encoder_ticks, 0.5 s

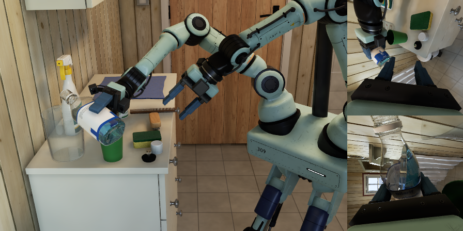R joints 44 30 39 87 89 24 116, 599 -273 164, 90 40 -19, -4 -33 -94, 67. L joints -85 36 -58 98 37 22 52, 409 -164 173, 55 -46 -70, -50 49 -71, 53. Torso joints 291. Camera 1064 549 579, -62 -68 -41, -73 68 -3
2548,2389,2497,3042,3061,2317,3373,67,1082,2457,1394,3167,2464,2300,2634,53,291

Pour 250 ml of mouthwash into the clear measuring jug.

2562,2402,2513,3043,3090,2358,3445,62,1081,2457,1393,3168,2464,2299,2634,53,291
